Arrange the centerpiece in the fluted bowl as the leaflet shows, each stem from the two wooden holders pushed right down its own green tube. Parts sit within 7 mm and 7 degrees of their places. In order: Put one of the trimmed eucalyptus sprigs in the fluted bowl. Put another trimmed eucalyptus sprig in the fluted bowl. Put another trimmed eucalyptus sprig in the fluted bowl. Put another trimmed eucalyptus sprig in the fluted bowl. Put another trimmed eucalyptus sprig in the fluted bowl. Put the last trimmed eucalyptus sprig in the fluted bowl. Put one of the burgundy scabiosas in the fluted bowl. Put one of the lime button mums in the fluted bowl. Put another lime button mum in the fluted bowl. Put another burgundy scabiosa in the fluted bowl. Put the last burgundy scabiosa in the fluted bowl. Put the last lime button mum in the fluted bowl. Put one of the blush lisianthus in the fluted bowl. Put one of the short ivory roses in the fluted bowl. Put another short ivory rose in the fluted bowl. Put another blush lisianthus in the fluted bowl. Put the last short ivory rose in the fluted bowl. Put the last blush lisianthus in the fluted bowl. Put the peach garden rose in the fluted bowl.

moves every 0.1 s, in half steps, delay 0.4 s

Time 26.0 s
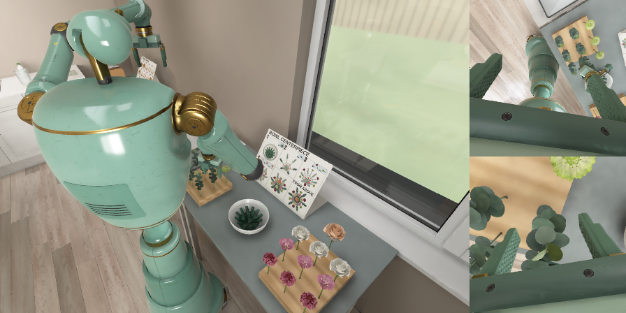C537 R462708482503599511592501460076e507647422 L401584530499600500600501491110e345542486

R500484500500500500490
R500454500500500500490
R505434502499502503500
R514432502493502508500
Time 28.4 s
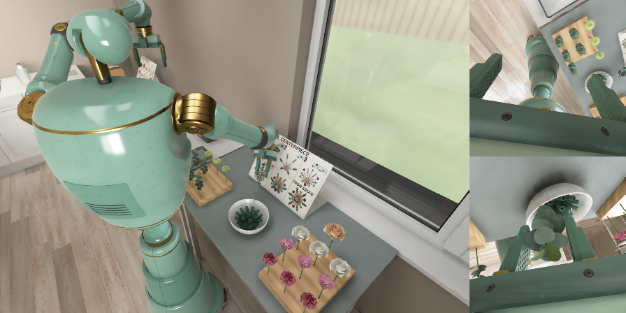C537 R524706475478577440582480446043e514630448 L401584530499600500600501491110e345542486

R499516494
R498518492
R498514490
R495514485
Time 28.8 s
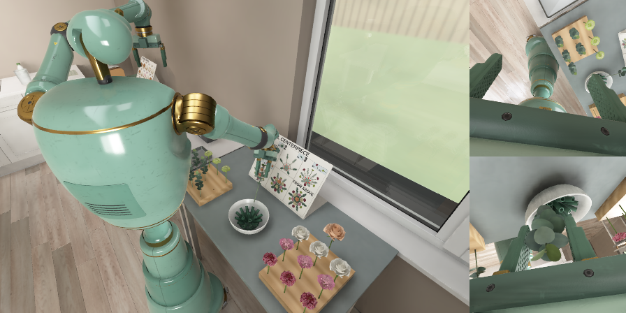C537 R524706475479577440582480446043e513630448 L401584530499600500600501491110e345542486

R492516479
R490520478
R488524475
R488524475
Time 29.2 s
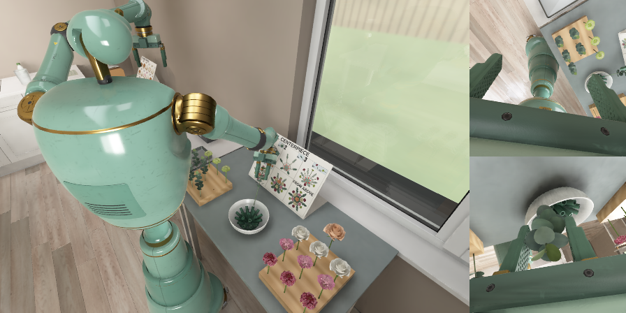C537 R523710473479577439582480446043e512631448 L401584531499600500600501491110e345542486

R491520477
R493512486
hold
hold
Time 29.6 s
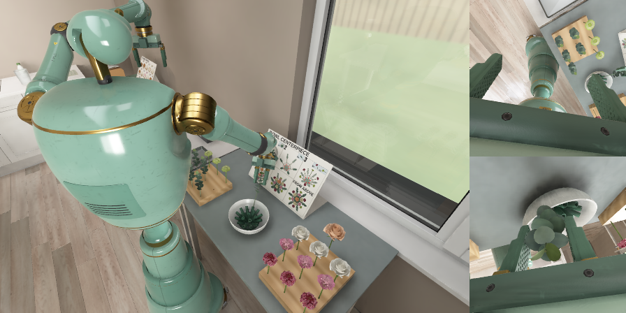C537 R521715468479577439582480446043e513634443 L401584530499600500600501491110e345542486

hold
R497502495500500500523
hold
hold
hold
